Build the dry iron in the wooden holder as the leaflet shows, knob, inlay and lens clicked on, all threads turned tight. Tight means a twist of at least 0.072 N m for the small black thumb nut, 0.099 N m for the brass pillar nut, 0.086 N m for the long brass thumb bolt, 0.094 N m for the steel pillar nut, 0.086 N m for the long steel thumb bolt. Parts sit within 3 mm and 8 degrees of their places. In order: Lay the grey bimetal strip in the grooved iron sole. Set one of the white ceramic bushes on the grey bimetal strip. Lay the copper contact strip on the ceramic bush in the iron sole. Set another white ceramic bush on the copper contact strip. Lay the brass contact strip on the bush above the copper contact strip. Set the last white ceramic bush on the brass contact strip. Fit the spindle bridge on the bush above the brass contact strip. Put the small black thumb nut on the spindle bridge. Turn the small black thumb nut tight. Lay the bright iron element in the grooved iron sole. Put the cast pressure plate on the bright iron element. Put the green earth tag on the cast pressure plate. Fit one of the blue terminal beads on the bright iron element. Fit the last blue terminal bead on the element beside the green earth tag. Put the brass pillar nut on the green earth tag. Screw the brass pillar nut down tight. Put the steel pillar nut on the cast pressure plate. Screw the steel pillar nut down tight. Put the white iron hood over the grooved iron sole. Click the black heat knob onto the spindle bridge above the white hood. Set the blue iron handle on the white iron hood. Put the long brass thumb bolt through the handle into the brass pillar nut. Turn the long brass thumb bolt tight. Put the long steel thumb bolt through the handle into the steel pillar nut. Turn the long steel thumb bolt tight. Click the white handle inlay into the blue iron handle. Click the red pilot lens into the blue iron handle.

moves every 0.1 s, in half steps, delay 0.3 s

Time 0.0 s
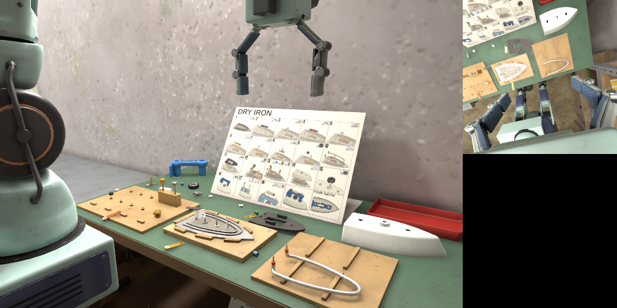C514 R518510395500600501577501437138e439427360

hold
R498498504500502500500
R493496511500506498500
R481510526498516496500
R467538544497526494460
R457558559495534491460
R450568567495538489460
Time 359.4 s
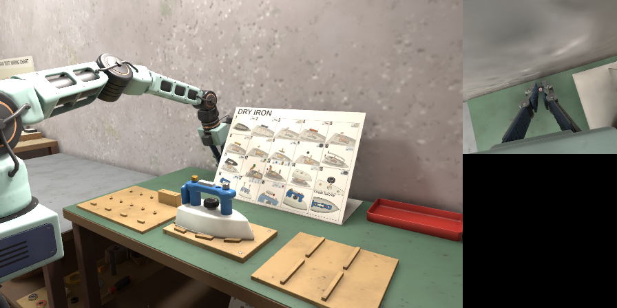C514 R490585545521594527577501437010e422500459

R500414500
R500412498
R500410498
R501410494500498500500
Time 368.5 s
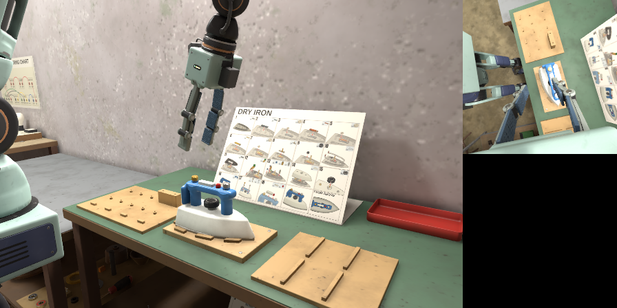C514 R479532421473594521561500579060e419431395

done
